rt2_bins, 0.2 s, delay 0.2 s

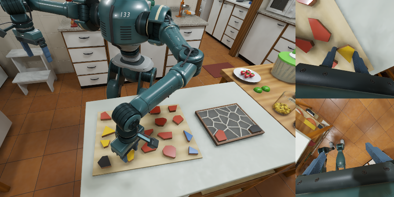R 385 -263 1082, 0 0 -100, 0 -100 0, 110. L 577 301 923, 0 0 -100, 97 -25 0, 45. Base. Camera 792 432 1441, -68 -24 -69, -37 93 5

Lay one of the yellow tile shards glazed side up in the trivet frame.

0 128 128 128 128 128 128 0 105 150 137 127 128 106 157 128 128 128
